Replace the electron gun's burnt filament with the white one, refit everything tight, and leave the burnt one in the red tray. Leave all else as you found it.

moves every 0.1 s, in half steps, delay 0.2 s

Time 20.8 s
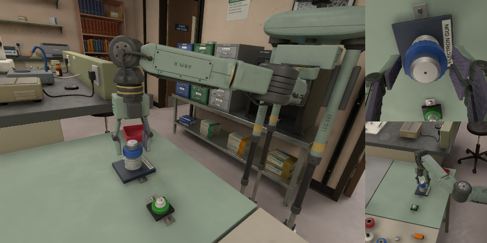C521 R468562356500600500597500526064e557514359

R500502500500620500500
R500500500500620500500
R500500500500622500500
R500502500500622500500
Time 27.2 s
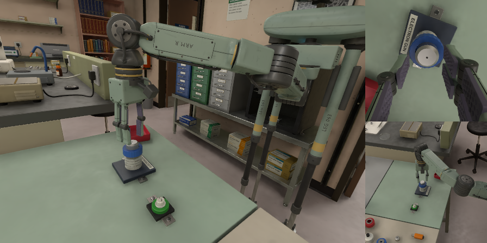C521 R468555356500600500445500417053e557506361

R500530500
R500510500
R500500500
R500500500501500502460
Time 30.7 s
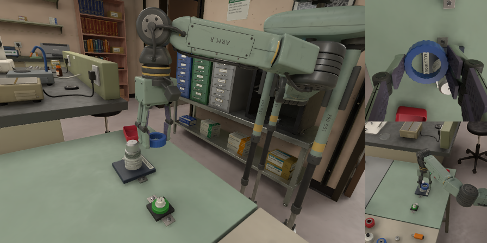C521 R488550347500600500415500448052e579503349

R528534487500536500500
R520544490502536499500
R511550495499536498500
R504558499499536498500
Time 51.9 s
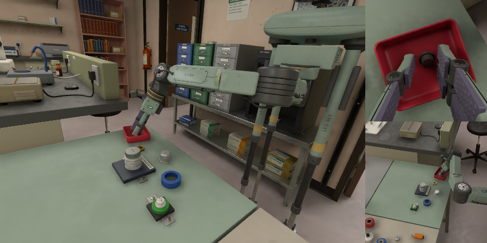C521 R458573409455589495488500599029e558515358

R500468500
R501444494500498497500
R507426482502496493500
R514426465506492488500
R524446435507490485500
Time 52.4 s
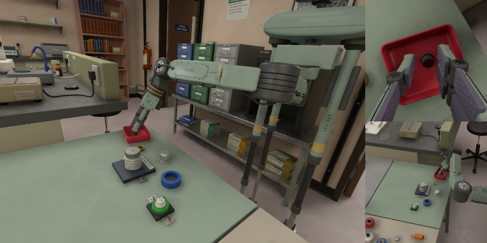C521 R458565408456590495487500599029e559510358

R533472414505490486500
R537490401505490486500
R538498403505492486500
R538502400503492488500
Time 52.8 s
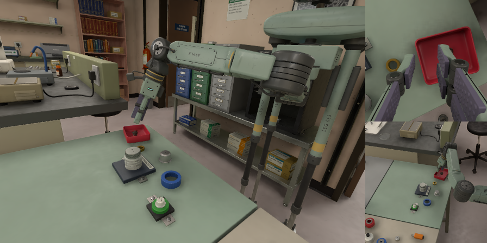C521 R463555396464593496481497598029e564507355

R538502400503492488500
R539502397503490488500
R538500400503490488500
R536500404503492488500
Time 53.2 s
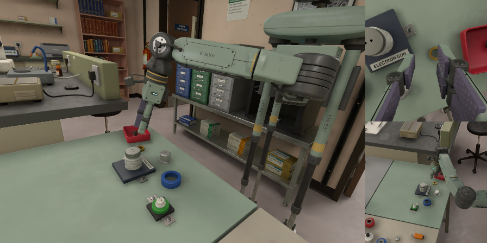C521 R472555372474597497474496596029e575508349

R538500400503492488500
R538502400503492488500
R538502400501490487500
R537500401501490487500
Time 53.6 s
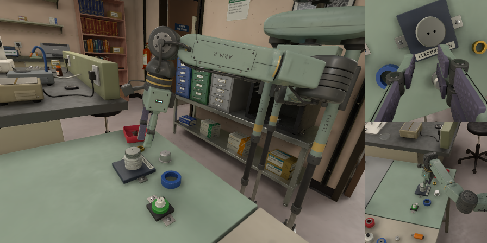C521 R480555351483598499468495594029e580509346

R537504401501490487500
R536518407502490486500
R530534423502490486500
R517550453499492488500
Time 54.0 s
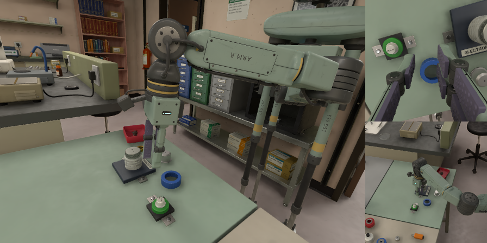C521 R488556329492600500460497592029e580509346

R507550480498494491500
R501530494
hold
hold
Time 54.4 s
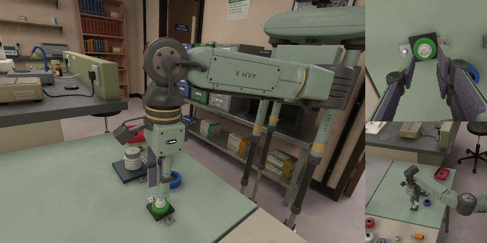C521 R492565320500600501455499590029e578513346

R500522500
R500542497
R500534497
hold
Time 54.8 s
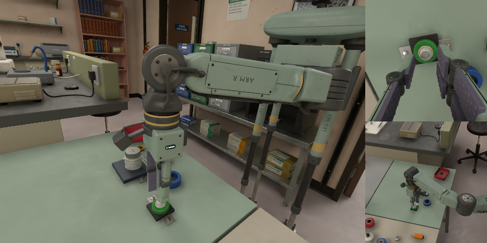C521 R492568320500600500455500590029e578515346

hold
R500500500500500500471
hold
hold
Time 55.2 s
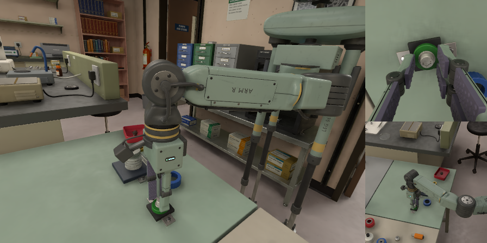C521 R492571320500600500455500590029e578516346

hold
hold
hold
hold
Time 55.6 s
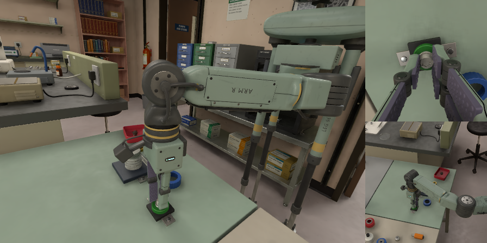C521 R492571320500600500455500590015e578516346

hold
R500496500
R500478500
R498458501
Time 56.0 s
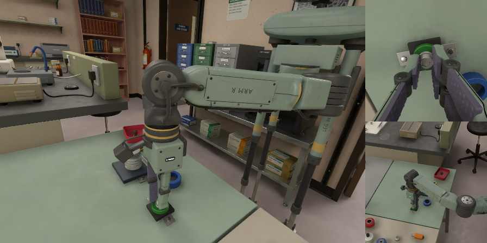C521 R492571320500600500455500590015e578516346

R493434508
R485420521
R468430548
R452454573
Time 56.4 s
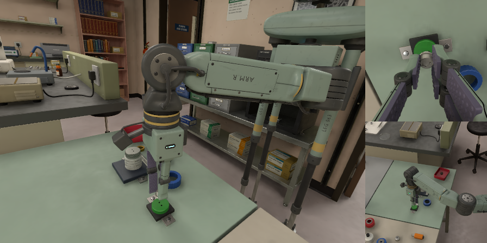C521 R491563320500600500455500589015e577512347

R439480589
R437494593
R439500592
R440504591
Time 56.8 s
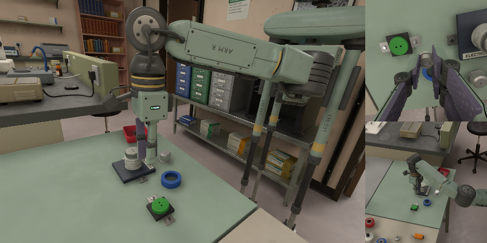C521 R480552337500600500455500590015e566506354

R455518570
R470530544
R486522518
R493508508
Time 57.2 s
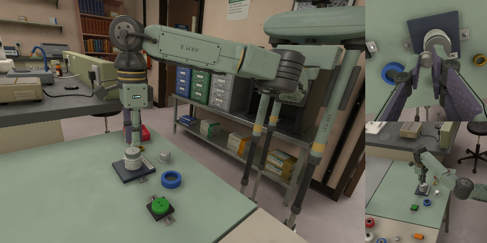C521 R469555354500600500455501590015e558508360

hold
R500500500
hold
R502504499
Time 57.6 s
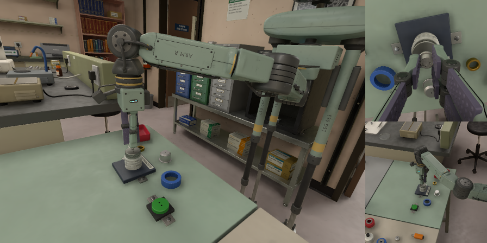C521 R468557355500600500455500590015e557508360

R502506499
R500508500
R500508500
R500506500
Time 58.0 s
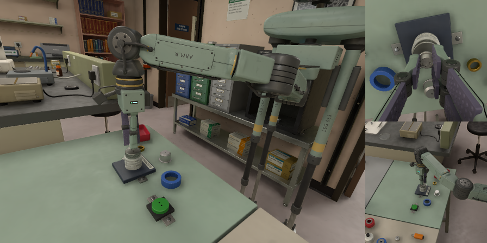C521 R468558355500600500455500589015e557509360

R500508500
R500510500
R500514500
R500516500
R500500500
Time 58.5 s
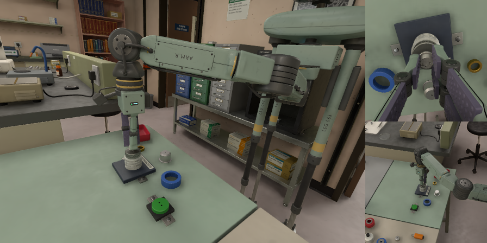C521 R468558355500600500455500589015e557509360

hold
hold
hold
hold
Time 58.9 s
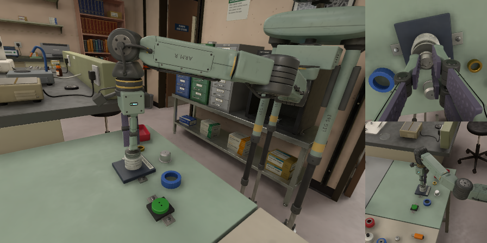C521 R468558355500600500455500589015e557509360

hold
R500506500
R500512500
R500516500
R500522500
hold
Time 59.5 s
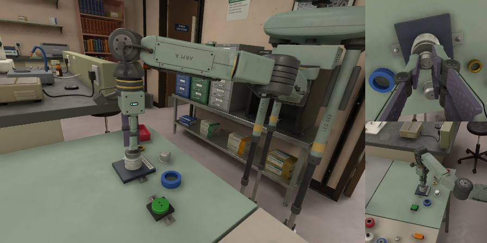C521 R468558355500600500455500590015e558509360

hold
R499526498
R499532498
hold
hold
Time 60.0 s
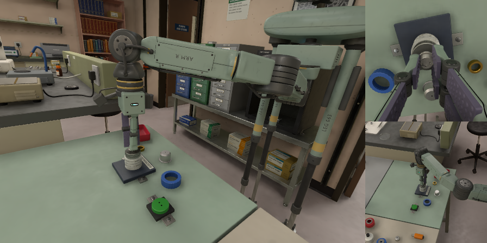C521 R468559355499600499455500590015e557510360

hold
R500536500
R499542498
R499548498
R499552498
hold
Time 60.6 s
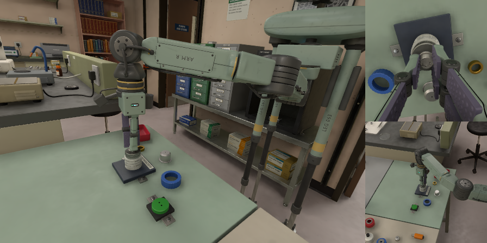C521 R468559355499600499455500590015e558510359

hold
R499552498
R499554498
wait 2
R499534498
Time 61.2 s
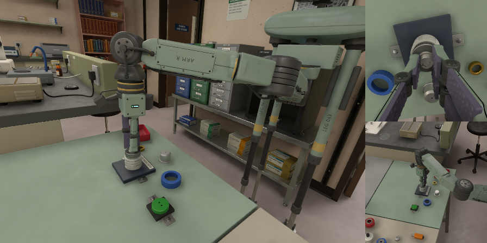C521 R468560355498600499455500589015e558510359

R500516500
R500506500
R500500500
R500498500
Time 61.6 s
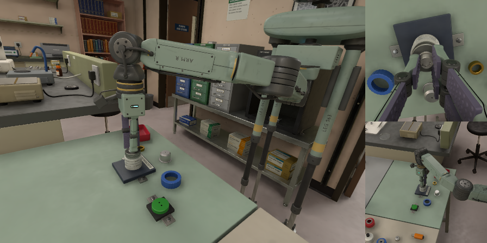C521 R468560355500600500455500589015e558510359

hold
hold
R500498500500500500514
hold
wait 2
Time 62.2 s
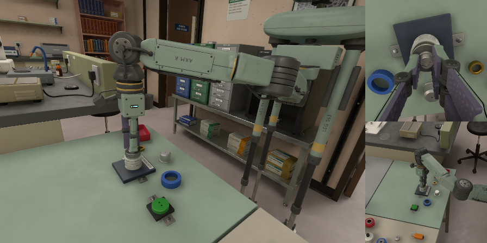C521 R468560355500600500455500590016e558510359

hold
hold
R500486500
R500460503
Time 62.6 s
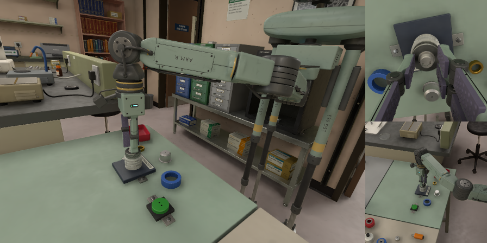C521 R468559355500600500455500589029e558510359

R498452528500500500514
R499468570
R498494598
R496510607
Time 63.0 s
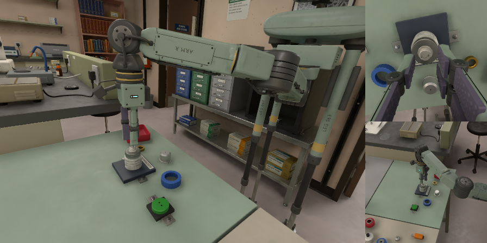C521 R468552360500600500455500589031e557505361

R497536591
R498572566
R499590536
R499582513
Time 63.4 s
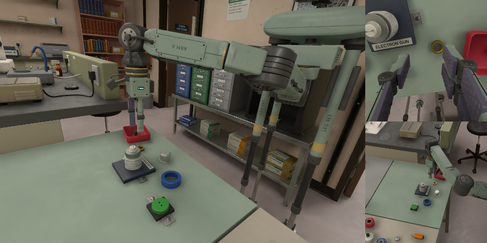C521 R467557380500600499455501589043e555508362

R501558502
hold
R500506500
hold
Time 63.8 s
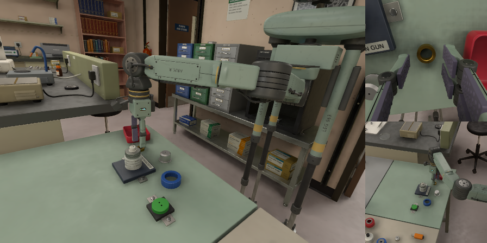C521 R467572383500600500455500589043e555513361

hold
R499516498
R499530498500500500460
R499524498500500500460
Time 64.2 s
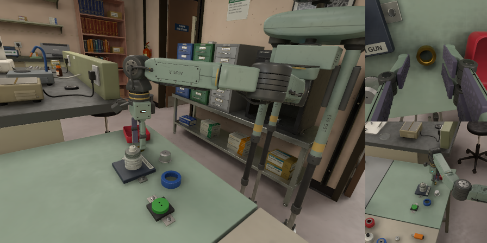C521 R467573383500600500455500589043e555514361

R500508500500500500460
R500500500500500500463
hold
hold
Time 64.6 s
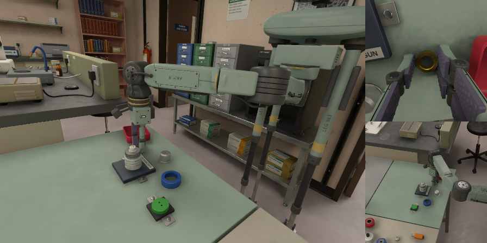C521 R467576383500600500455500589026e555515361

hold
hold
R500494500
R500468500
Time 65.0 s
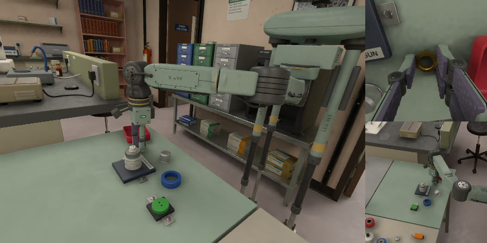C521 R467576383500600500455500589026e555515361

R500434500
R499408496
R501400484
R501414454
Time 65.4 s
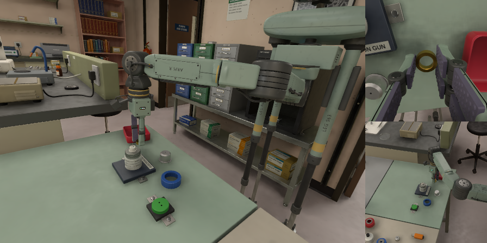C521 R467564382500600500455500589025e555510362

R503442423
R503470399
R503494396
R504518418
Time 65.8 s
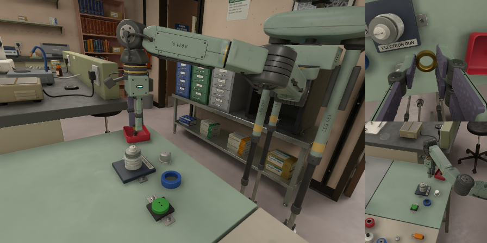C521 R467550368500600500455500589025e556504362

R504530445
R501522474
R498508491
hold
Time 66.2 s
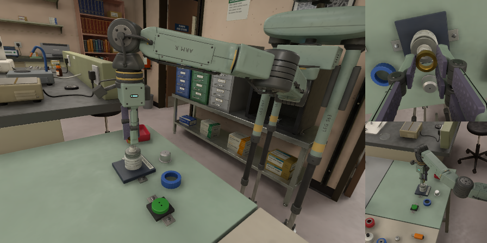C521 R468554355500600500455500589025e557507361

hold
hold
R501504502
R501508502
R500512500
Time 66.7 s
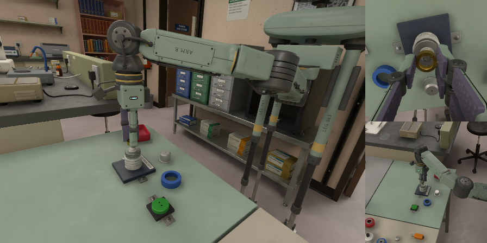C521 R468555355500600500455500589025e557507361

R500512500
R500510500
R500508500
R500506500
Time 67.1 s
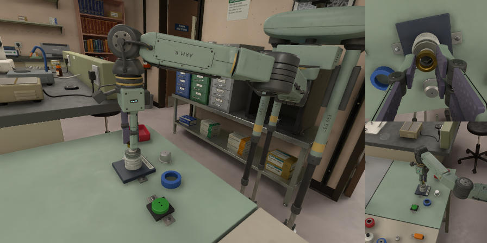C521 R468557355500600500455500589025e557508360

R500508500
R500508500
R500506500
R500506500
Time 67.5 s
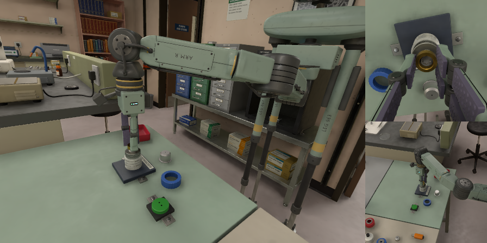C521 R468559355500600500455500589025e558509360

R500506500
hold
hold
R500502500500500500514
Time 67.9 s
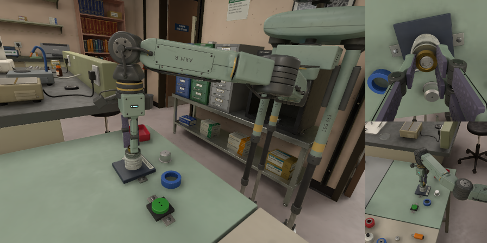C521 R468560355500600500455500589025e558509360

hold
hold
R500494500
R500474500
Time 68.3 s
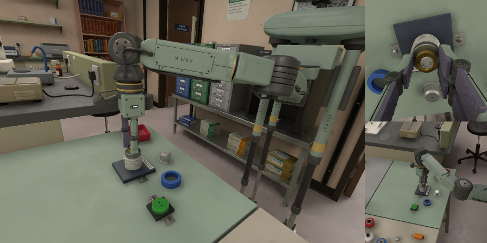C521 R468560355500600500455500589040e558509359

R505456504500500500510
R530458520
R558472539
R574490547
